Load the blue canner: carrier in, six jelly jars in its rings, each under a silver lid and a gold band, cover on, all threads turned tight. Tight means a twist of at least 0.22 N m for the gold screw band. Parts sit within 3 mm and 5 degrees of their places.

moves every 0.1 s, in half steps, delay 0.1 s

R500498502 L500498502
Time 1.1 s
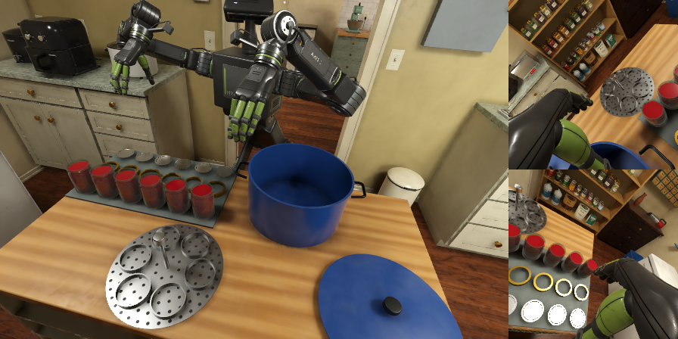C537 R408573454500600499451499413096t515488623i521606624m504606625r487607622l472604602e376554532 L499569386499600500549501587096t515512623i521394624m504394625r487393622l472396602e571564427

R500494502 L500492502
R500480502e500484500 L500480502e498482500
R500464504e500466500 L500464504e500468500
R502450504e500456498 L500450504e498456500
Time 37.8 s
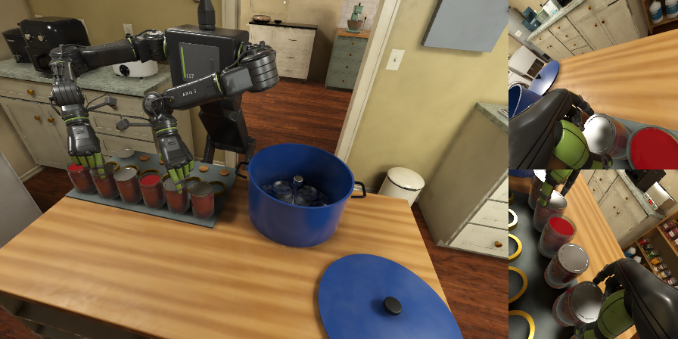C537 R388620402500600500552500414047t514505625i515588625m506544571r490540563l478539557e337565488 L448621390500600500449500586047t515496624i515412625m506456571r490460564l478460557e507546418

R499466522500502500500m500500502 L499466520500502502500t500502500m500500502l500500501e500476504
R495472544500504500500m500500502 L495472542500504500500m500500502l501500501
R487478575r500500501l501500501e468484560 L489480577
R483486603500502500500e462488585 L483488603500502500500
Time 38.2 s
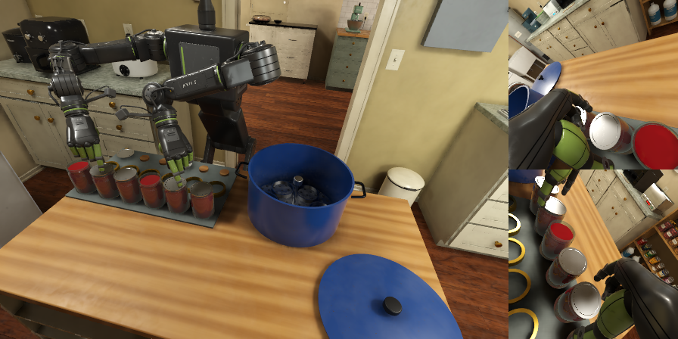C537 R387614406500600500550500414056t514499625i515595625m506543574r490540565l478539559e335563492 L448615394500600500450500587056t515502625i515405625m506456574r490460565l478460558e508542419

R482498615e462494599 L480498616l500501501
R482508615e472498598 L480508616
R483526609e480504598 L483528609
R485544605e488508597 L485544603500500500500
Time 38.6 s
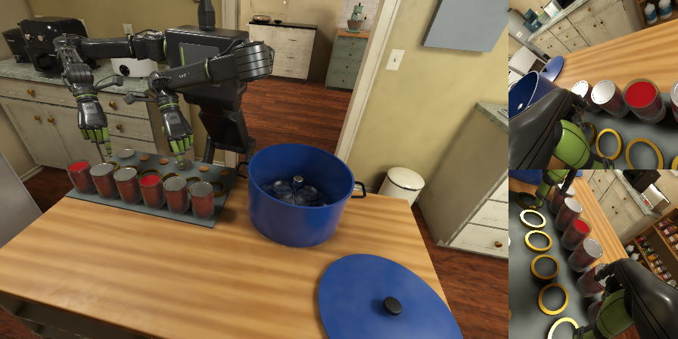C537 R383613429500600499549499413056t514499625i515595625m506543574r490540566l479539560e327561512 L444614418500600500451500587056t515501625i515405625m506456574r490460566l479461560e500541420

R486560597e494508593 L486562597
R488570589 L488572589
R493578571 L491580569
R495582550 L495584548
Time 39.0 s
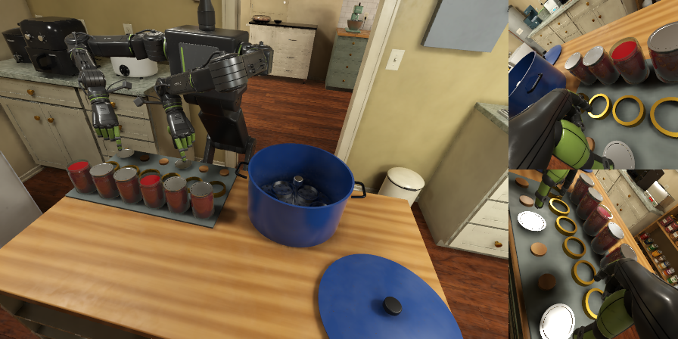C537 R379626450500600500549499413056t514499625i515595625m506543574r490540566l479539560e325562532 L440627439500600500450500587056t515501625i515405625m506456574r490460566l479461560e485551421

R500570526 L500570526e484574507
R503548508 L503548508e498556504
R504522500 L504524500
hold
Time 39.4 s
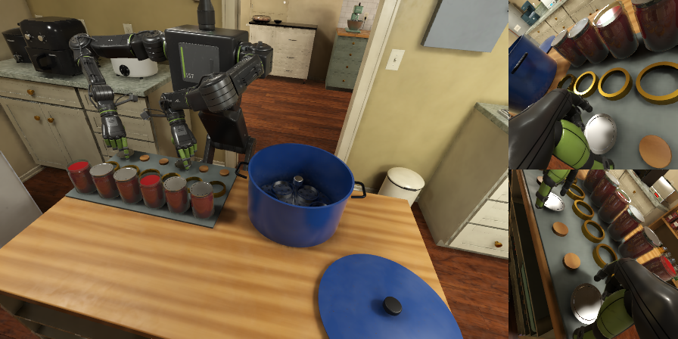C537 R378641457500600500550500413056t514499625i515595625m506543574r490540566l479539560e326565535 L439641446500600500450500587056t515501625i515405625m506456574r490460566l479461560e480565423

hold
hold
R502498502
Rt501505500i500494500 Lt500495500i500506500
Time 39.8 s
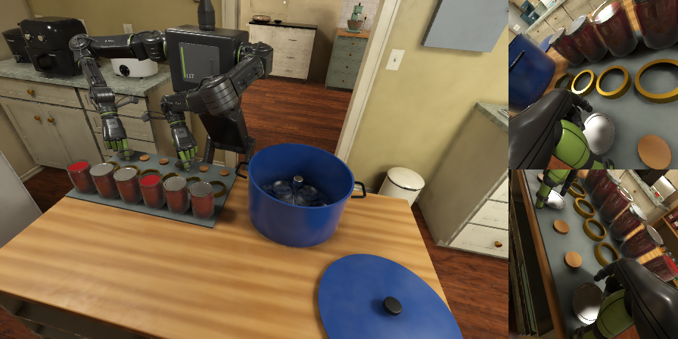C537 R378642457500600500550500413056t514499625i515595625m506543574r490540566l479539560e326565535 L439642446500600500450500587056t515501625i515405625m506456574r490460566l479461560e480566423

R502500500t501511500i500488500 L502500500500498500500t500489500i500512500
R502500500t500508500i500493500 L502500502500496500500t500489500
R502500500t500502500i500499500m500500499r500500499l500500499 L502500502500500500500t500498500i500501500m500500499l500500499
Rt500503500i500497500m499500500r499500500l499500500 L502498502500504500500t500499500i500501500m500500498r500500499
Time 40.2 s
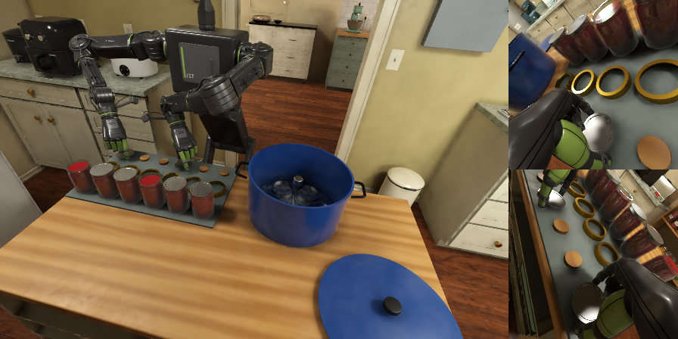C537 R378642457500600500550500413043t515507625i515586625m506543574r490540566l479539560e326565535 L439643445500600500449500586042t515493625i515415625m506456574r490460566l479461560e480566423

Rt500501500i500497500m500500499l500500499 Li500502500r500500498l500499498
Rm500500499r500500499 Lt500498500m500500498
Rt500501500m500500498l501500499
R502492502r500501498 L502494502
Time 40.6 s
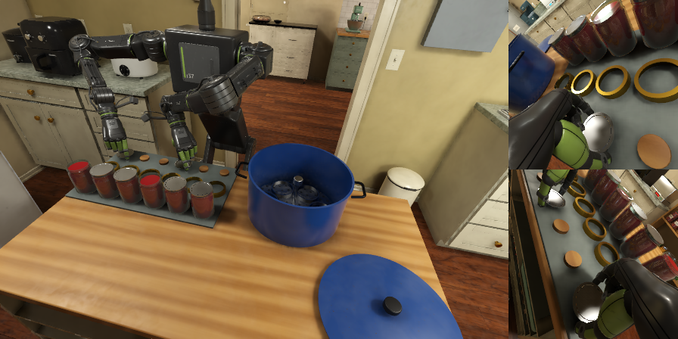C537 R378642457500600500550500413042t515508625i515585625m506544573r490540565l479539559e326565535 L439643446500600500451500587042t515493625i515415625m506456572r490460564l478460558e480566423

R502478500l500500499 L502478502
R502458496 L502458498
R497434480 L499434480
R493418462 L493418462
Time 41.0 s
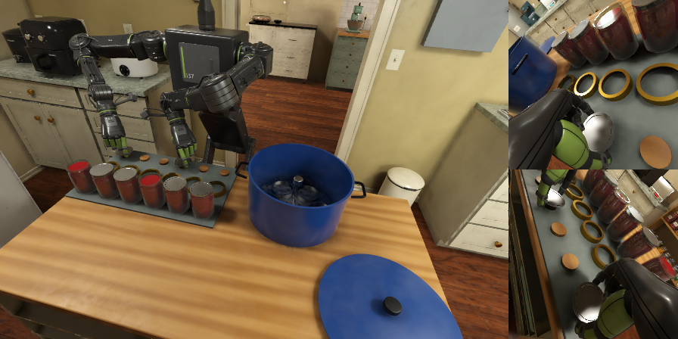C537 R378638456500600500550500413042t515508625i515585625m506543572r490541564l479539558e326564536 L439638445500600500451500587042t515493625i515415625m506456571r490460564l478460558e481564423

R490416443 L490416443e528420492
R487424427 L487424429e524412498
R484434417m500500499 L485432419e526432500
R484442413 L482440413e530456498
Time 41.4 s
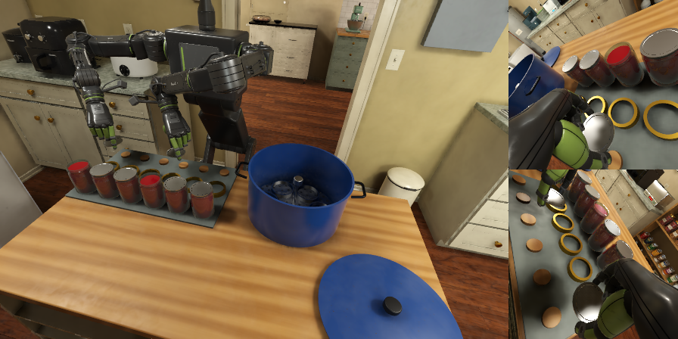C537 R376623447500600500550500413042t515508625i515585625m506543572r490541564l479539558e325562530 L437623436500600500451500587042t515493625i515415625m506456571r490460564l478460558e486548421

R482458407 L484458407e522476499
R482472403 L484470403e514488499
R481486401 L481486401e504498500
R482496403 L482496403
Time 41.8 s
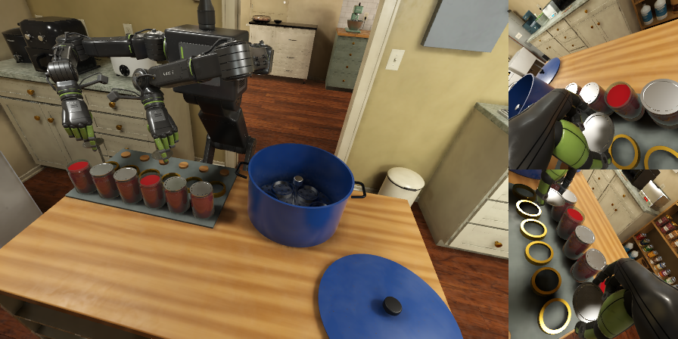C537 R371612425501600500550500413042t515508625i515585625m506543571r490541564l478539558e327561513 L432612413501600500451500587042t515493625i515415625m506456571r490460564l478460558e491542421

R485498423 L487498425
R491500449e517496453 L493500450
R497498478e509494477 L497498478498500502500
Re503500492
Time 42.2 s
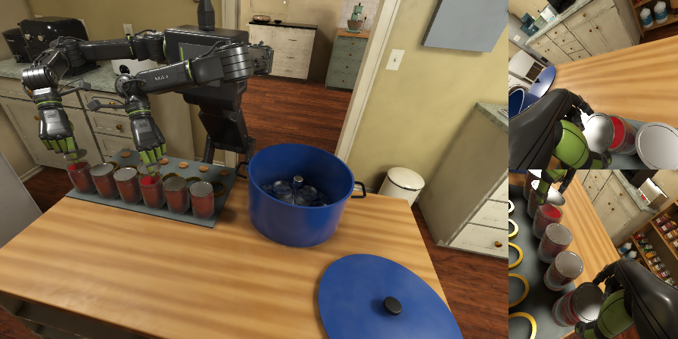C537 R367612407501600501550500413042t515508625i515585625m506543571r490541564l479539558e331561499 L429612396501600500451500587042t515493625i515415625m506456571r490460564l478460558e490543421

R502496504
hold
L502502500
hold
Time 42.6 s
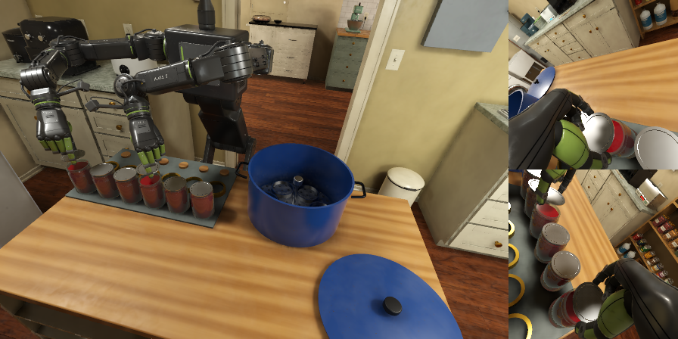C537 R367611407500600500549500413042t515508625i515585625m506543571r490541564l478539558e331561499 L428612396500600500451500587042t515493625i515415625m506456571r490460564l478460558e490543421

R504498500
hold
hold
hold
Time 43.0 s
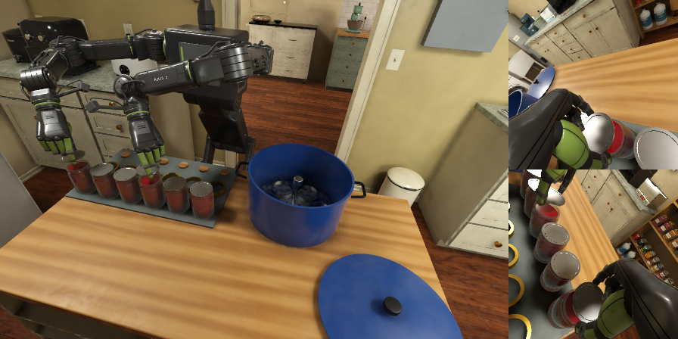C537 R367612407500600500550500413042t515508625i515585625m506543571r490541564l478539558e331561499 L428612395500600500451500587042t515493625i515415625m506456571r490460564l478460558e490543421

R502514502 L502514500
R502530502 L500530498
R504534502 L500536500
R504526502 L502530500
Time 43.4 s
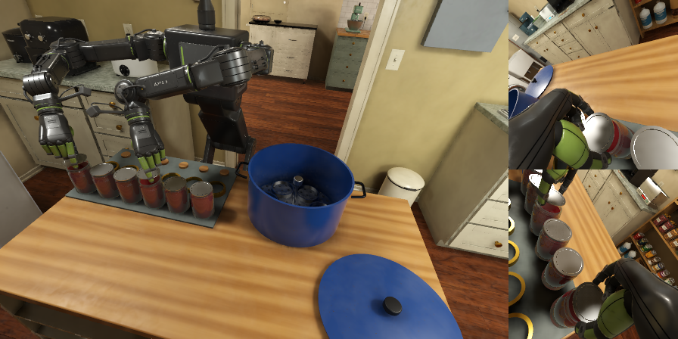C537 R367616407500600500550500413042t515508625i515585625m506543571r490541564l479539558e332562499 L428616395500600500451500587042t515493625i515415625m506456571r490460564l478460558e490545421

R502516502 L504522502
R502510502 L504512502
hold
Rt500502500 L502500502
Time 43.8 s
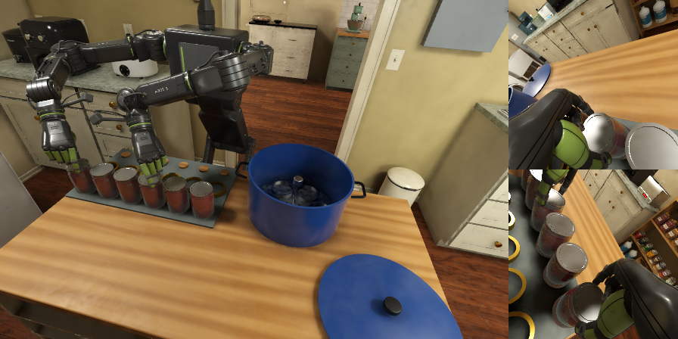C537 R367620407500600500550500413042t515507625i515585625m506543571r490541564l479539558e332564498 L428621395500600500451500587042t515493625i515415625m506456571r490460564l478460558e489549420

hold
hold
Ri500498500
hold
hold
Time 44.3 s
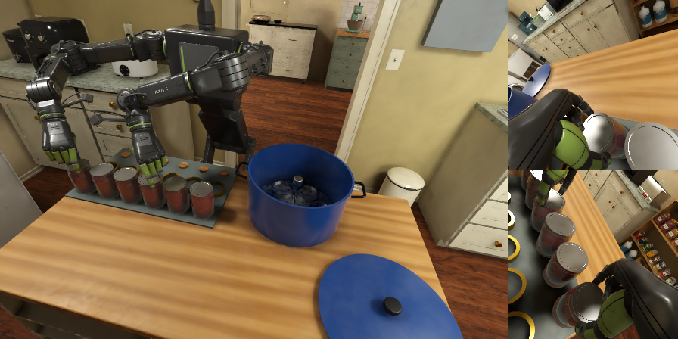C537 R367620407500600500550500413042t515508625i515585625m506543571r490541564l478539558e332564498 L428621395500600500451500587042t515493625i515415625m506456571r490460564l478460558e489549420

R504496504
hold
R502496502
hold
